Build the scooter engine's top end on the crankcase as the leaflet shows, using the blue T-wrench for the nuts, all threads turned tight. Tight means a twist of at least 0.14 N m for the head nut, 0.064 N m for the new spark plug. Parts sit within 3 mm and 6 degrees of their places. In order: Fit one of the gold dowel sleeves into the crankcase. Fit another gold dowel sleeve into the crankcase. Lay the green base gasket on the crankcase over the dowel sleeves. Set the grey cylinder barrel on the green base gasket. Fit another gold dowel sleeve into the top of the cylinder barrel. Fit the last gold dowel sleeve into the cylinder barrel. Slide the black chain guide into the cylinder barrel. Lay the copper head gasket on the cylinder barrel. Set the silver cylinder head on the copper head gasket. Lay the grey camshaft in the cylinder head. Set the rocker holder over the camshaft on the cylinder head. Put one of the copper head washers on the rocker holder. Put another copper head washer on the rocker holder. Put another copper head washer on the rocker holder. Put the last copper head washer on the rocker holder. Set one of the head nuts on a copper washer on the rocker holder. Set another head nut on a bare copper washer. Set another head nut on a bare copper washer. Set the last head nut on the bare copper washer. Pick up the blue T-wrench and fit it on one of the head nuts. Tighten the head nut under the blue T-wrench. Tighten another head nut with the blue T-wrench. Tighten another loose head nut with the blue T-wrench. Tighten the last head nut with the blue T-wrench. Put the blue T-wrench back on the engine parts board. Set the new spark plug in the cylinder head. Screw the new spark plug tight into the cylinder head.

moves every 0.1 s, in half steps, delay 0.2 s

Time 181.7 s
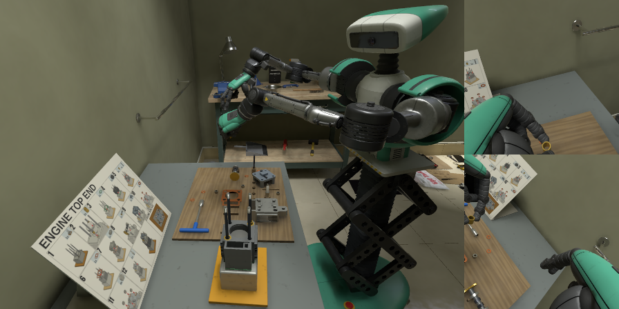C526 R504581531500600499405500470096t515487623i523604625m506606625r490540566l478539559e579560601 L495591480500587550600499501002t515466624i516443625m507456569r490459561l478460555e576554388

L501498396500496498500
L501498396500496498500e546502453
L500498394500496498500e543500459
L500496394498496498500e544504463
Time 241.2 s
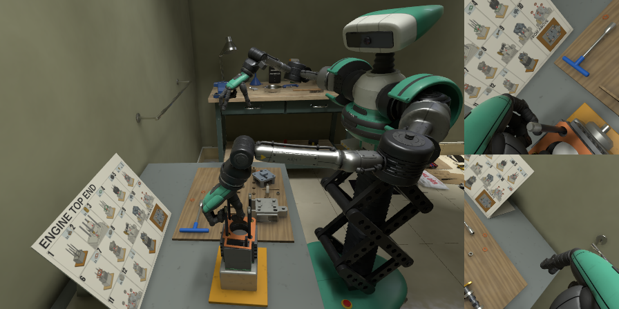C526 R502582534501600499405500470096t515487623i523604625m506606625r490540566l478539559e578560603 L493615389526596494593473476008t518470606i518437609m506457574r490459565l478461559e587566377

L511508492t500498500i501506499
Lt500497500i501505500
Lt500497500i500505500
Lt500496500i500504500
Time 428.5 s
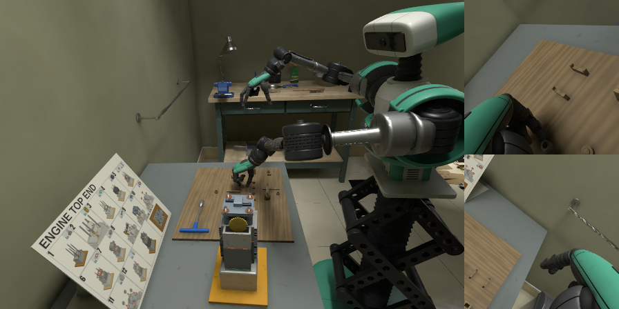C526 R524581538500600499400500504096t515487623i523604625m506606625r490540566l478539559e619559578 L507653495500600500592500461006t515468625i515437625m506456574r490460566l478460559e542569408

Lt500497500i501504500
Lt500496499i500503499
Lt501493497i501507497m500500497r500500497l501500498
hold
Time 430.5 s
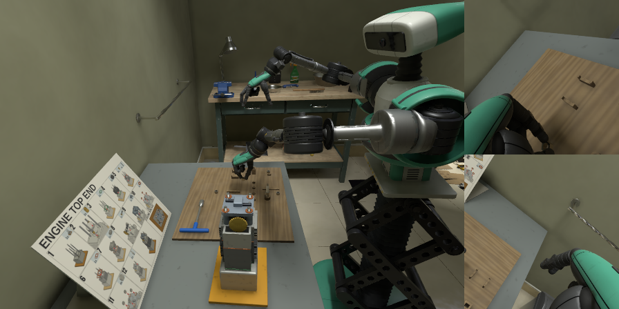C526 R524581538500600499400500504096t515487623i523604625m506606625r490540566l478539559e619559578 L507643495500600500592500461001t515464624i516441625m507456564r490459558l478459552e542564406

hold
L500478502
L500454502
L500426500e500460488
L500406498e501448484
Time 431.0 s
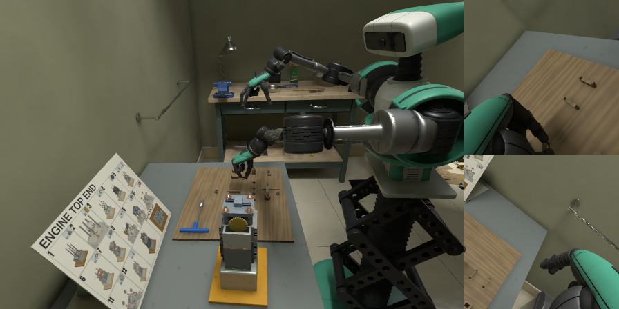C526 R524581538500600499400500504096t515487623i523604625m506606625r490540566l478539559e619559578 L507640495500600500592500461001t515464624i516441625m507456564r490459558l478459552e541561405

L500392500e503444485
L500392500e504450491
L498388502500500498500e507452493
L498390498e508454490
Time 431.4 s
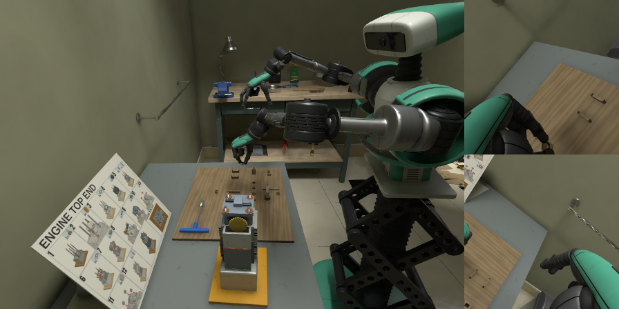C526 R524581538500600499400500504096t515487623i523604625m506606625r490540566l478539559e619559578 L507619495500600500592500461001t515464624i516441625m507456564r490459558l478459552e542550402

Re500498500 L499394482e510454476
L498408460e511460459
L498440427
L496470403500500498500
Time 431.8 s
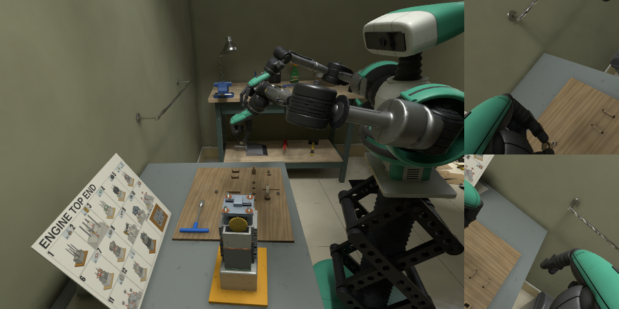C526 R524582538500600499400500504096t515487623i523604625m506606625r490540566l478539559e619559578 L506597492500600500592500461001t515464624i516441625m507456564r490459558l478459552e544540396

L498494391
L497498389500502498500e528504399
L497500389
L497500389497502496500
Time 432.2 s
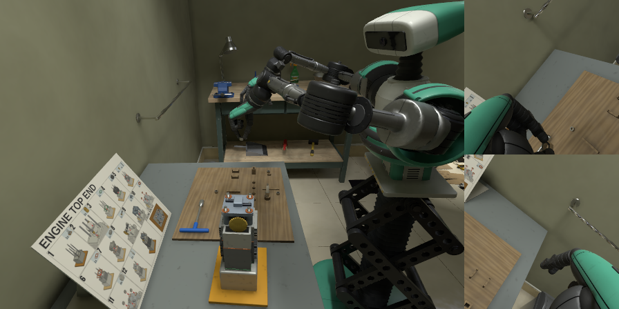C526 R524581538500600499400500504096t515487623i523604625m506606625r490540566l478539559e619559578 L506590472501600500592499461001t515464624i516441625m507456564r490459558l478459552e548540375

L499500390
L499500388
L497500389e558522420
L498500391500502498500e563520427
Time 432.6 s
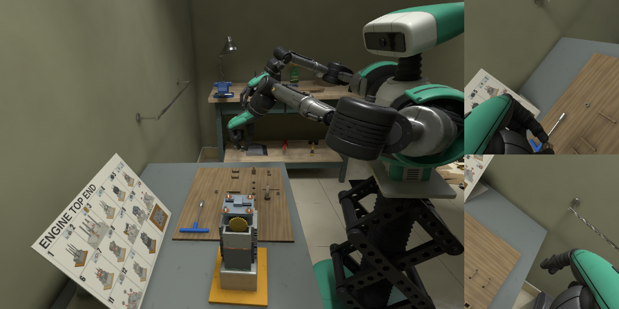C526 R524581538500600499400500504096t515487623i523604625m506606625r490540566l478539559e619559578 L505590448502600499592498460001t515464624i516441625m507456564r490459558l478459552e559545355

L498500393
L498500391
L498498391498502498500
L498498391
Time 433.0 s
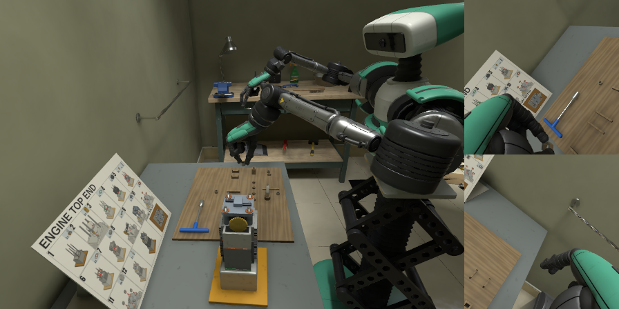C526 R524581538500600499400500504096t515487623i523604625m506606625r490540566l478539559e619559578 L505590424502600499591498459001t515464624i516441625m507456564r490459558l478459552e573551340

L498498391
L498500391500500498500
L496498395499502496500
L497498401
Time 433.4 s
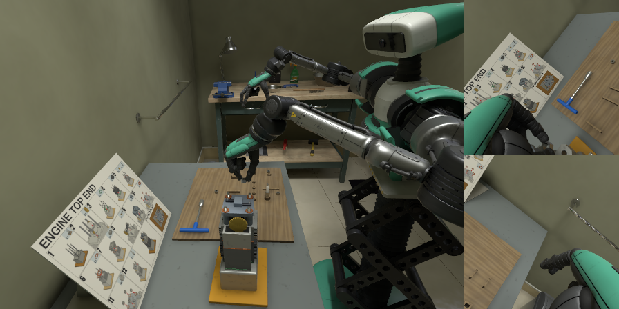C526 R524581538500600499400500504096t515487623i523604625m506606625r490540566l478539559e619559578 L504590400502600498591497459001t515464624i516441625m507456564r490459558l478459552e587557331

L497500421
L499500443
L499498472
L500498492
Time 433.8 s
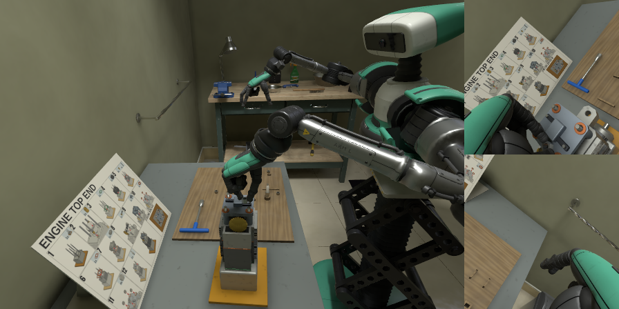C526 R524581538500600499400500504096t515487623i523604625m506606625r490540566l478539559e619559578 L504590380504600498591496458001t515464624i516441625m507456564r490459558l478459552e595560329

L500500500
R500500500
hold
hold
L506502509
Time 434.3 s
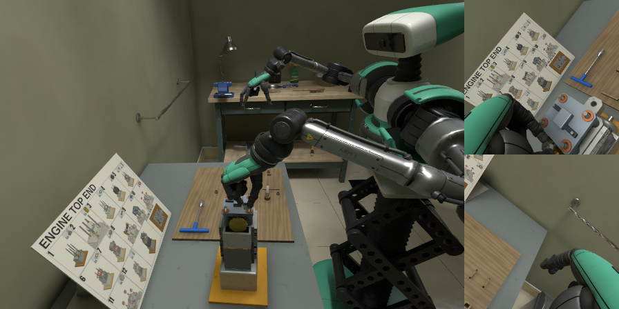C526 R524581538500600499400500504096t515487623i523604625m506606625r490540566l478539559e619559578 L504590378504600498591495458001t515464624i516441625m507456564r490459558l478459552e596561328

L511504516
L514506518498498500500
L513506516
L508504509
